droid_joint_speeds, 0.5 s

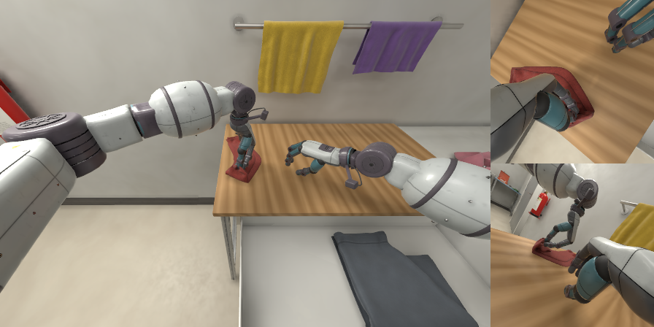R joints 75 65 -54 115 80 -26 -11, 721 -188 220, 32 35 -88, 59 66 47, 30, tips 21 33 153, 30 83 155, 6 84 154. L joints 113 24 -85 83 83 -91 32, 741 20 210, -56 27 -79, -71 34 62, 0, tips 23 -59 149, 32 -68 154, 7 -65 153. Torso joints 382. Base. Head 0 42. Camera 236 0 673, 74 0 -67, 0 -100 0

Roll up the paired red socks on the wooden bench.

[0.00, 0.00, 0.00, 0.00, 0.00, 0.00, 0.00, 0.74, 0.000, 0.000, 0.000, 0.000, 0.000, 0.000, 0.000, 0.000, 0.000, 0.00, -0.10, -0.01, -0.18, 0.06, -0.09, -0.09, 1.00, 0.000, 0.000, 0.000, 0.000, 0.000, 0.000, 0.000, 0.000, 0.000, 0.000, 0.000, 0.000, 0.000, 0.00, 0.00]
